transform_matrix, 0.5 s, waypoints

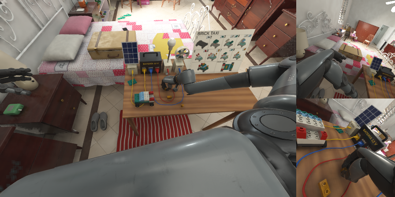R 514 -241 24, -1 -1 -100, 87 50 -1, 6, tips 17 36 123, 25 60 125, 6 58 124, -13 41 62. L 468 389 324, 24 -77 -59, -95 -31 1, 96, tips 17 13 122, 29 -106 123, 6 -107 125, -18 -107 121. Camera 115 -15 632, 49 -11 -86, -22 -97 0
right matrix: -0.501 0.866 -0.013 0.514 0.866 0.501 -0.006 -0.241 0.001 -0.014 -1.000 0.024; gripper: 0.006; thumb: 0.017 0.036 0.123; index: 0.025 0.060 0.125; middle: 0.006 0.058 0.124; ring: -0.013 0.041 0.062
left matrix: 0.188 -0.951 0.244 0.468 -0.556 -0.308 -0.772 0.389 0.810 0.009 -0.587 0.324; gripper: 0.096; thumb: 0.017 0.013 0.122; index: 0.029 -0.106 0.123; middle: 0.006 -0.107 0.125; ring: -0.018 -0.107 0.121

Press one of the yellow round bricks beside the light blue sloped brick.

right matrix: -0.502 0.865 -0.013 0.514 0.865 0.502 -0.013 -0.239 -0.005 -0.017 -1.000 0.047; gripper: 0.000; thumb: 0.020 0.057 0.115; index: 0.024 0.049 0.121; middle: 0.006 0.048 0.120; ring: -0.013 0.042 0.058
left matrix: 0.188 -0.951 0.244 0.468 -0.556 -0.308 -0.772 0.389 0.810 0.010 -0.587 0.324; index: 0.029 -0.106 0.124
